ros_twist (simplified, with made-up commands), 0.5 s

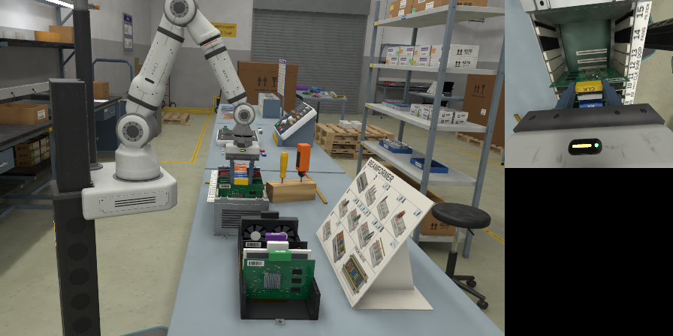R 367 -161 145, -1 -1 -100, -91 42 0, 49. Base. Camera -250 -1379 549, 46 85 -26, 88 -46 5

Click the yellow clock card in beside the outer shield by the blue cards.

twist: {linear: {x: 0.000, y: 0.000, z: -0.027}, angular: {x: 0.00, y: 0.00, z: 0.00}}
gripper: {position: 0.040}
cmd_vel: {linear: {x: 0.000, y: 0.000}, angular: {z: 0.000}}
